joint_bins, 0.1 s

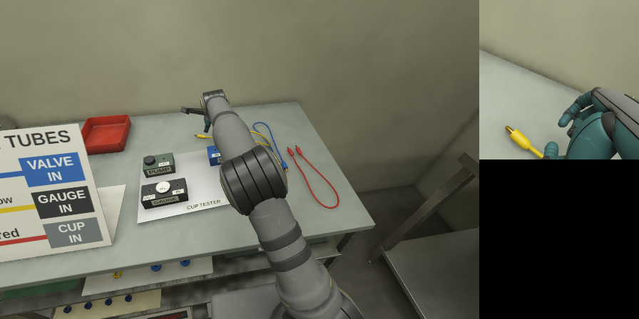R joints -31 40 -28 70 14 32 32, 668 142 63, 14 26 -96, 94 -34 4, 13, tips 14 21 91, 14 57 91, 5 37 62. Torso joints 435. Base. Head -10 46. Camera 19 145 558, 68 -12 -72, -17 -98 0

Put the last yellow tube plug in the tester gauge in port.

133 131 134 129 134 120 126 40 128 128 128 128 128 128 128 128 128 128 128 128 128 128 128
